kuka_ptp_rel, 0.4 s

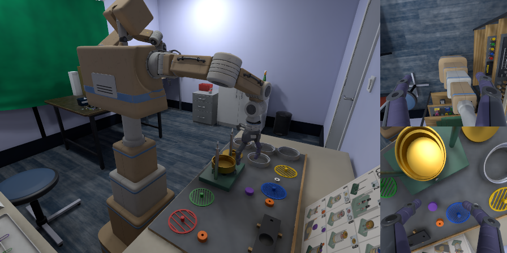R joints 81 108 -105 98 -66 0 106, 129 -625 135, 0 1 -100, 89 -45 -1, 84, tips 0 -54 146, 0 46 147. L joints 128 10 -120 90 -68 37 -103, 410 148 353, 0 0 -100, 0 -100 0, 126, tips 0 75 146, 0 -74 147. Torso joints 606. Base. Camera -599 -846 590, 74 55 -38, 59 -81 0

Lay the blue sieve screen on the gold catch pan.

R: PTP_REL {A1 -5.50, A2 -13.29, A3 -9.22, A4 -31.33, A5 12.22, A6 16.46, A7 -11.17}
R: GRIP(53.6)
R: SET_thumb({thumb_x 0.0, thumb_y 10.5, thumb_z 0.1})
R: SET_index({index_x 0.0, index_y -14.2, index_z 0.2})
L: PTP_REL {A1 0.03, A2 0.13, A3 0.03, A4 0.16, A5 0.01, A6 -0.06, A7 0.04}
